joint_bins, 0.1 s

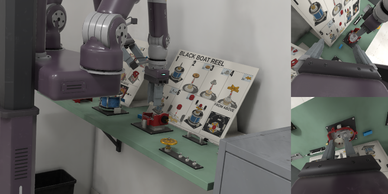R joints -26 37 13 112 -3 17 37, 383 -37 107, 1 -1 -100, 14 99 -1, 33. L joints 18 13 31 115 80 44 30, 425 147 218, 35 -61 -71, -87 -50 1, 94. Torso joints 712. Base. Camera -615 -1272 511, 59 77 -24, 80 -59 8

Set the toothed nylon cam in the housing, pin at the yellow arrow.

126 135 130 123 127 125 127 0 128 128 128 128 128 128 128 255 128 128 128 128
